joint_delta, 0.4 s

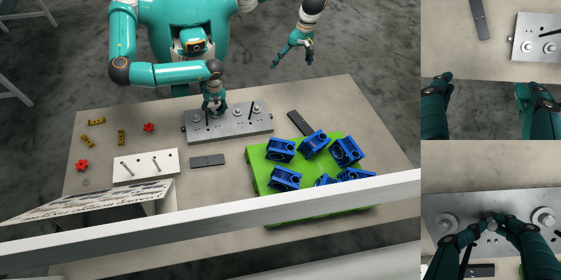R joints 93 26 -78 100 82 -84 4, 377 55 63, 2 2 -100, 0 100 2, 12, tips 0 -15 144, 12 13 146, -12 15 146. L joints 88 113 -68 130 -70 86 -51, 306 380 221, 0 1 -100, 1 -100 -1, 126, tips 0 75 145, 12 -74 147, -12 -74 147. Torso joints 471. Base. Camera 949 -52 822, -50 7 -87, 17 99 -1

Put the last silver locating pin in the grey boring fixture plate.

R496498496498494503500488t500526486i500477489m500477489
